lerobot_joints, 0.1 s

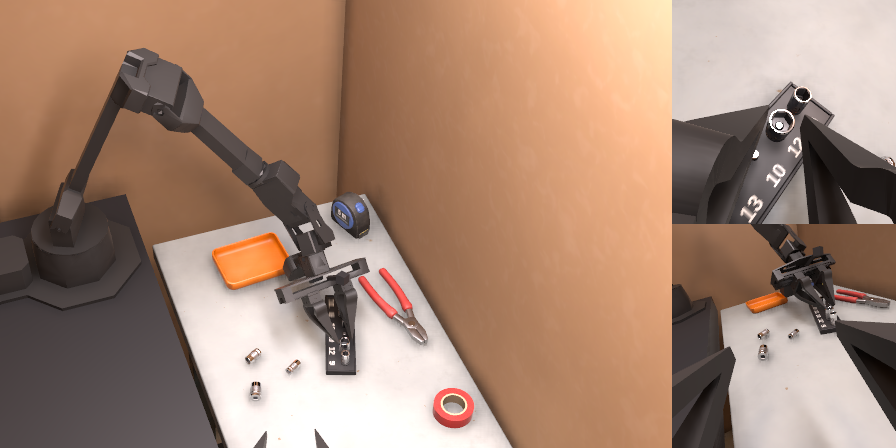R joints 61 22 137 170 63 0, 261 -40 916, 34 94 -10, 94 -33 7, 66. L joints 24 25 115 77 40 59, 420 170 842, 9 -73 -68, -99 -12 -1, 22. Camera -40 -870 2215, 28 65 -70, 93 -36 3
{"right_j1.pos": 61.2, "right_j2.pos": 21.6, "right_j3.pos": 137.5, "right_j4.pos": 170.1, "right_j5.pos": 63.5, "right_j6.pos": -0.2, "right_grip.pos": 100, "left_j1.pos": 24.0, "left_j2.pos": 24.5, "left_j3.pos": 115.0, "left_j4.pos": 76.5, "left_j5.pos": 40.1, "left_j6.pos": 58.9, "left_grip.pos": 33}

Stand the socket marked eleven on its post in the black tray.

{"right_j1.pos": 61.2, "right_j2.pos": 21.6, "right_j3.pos": 137.5, "right_j4.pos": 170.1, "right_j5.pos": 63.5, "right_j6.pos": -0.2, "right_grip.pos": 100, "left_j1.pos": 21.7, "left_j2.pos": 22.3, "left_j3.pos": 114.1, "left_j4.pos": 71.9, "left_j5.pos": 43.0, "left_j6.pos": 62.0, "left_grip.pos": 33}
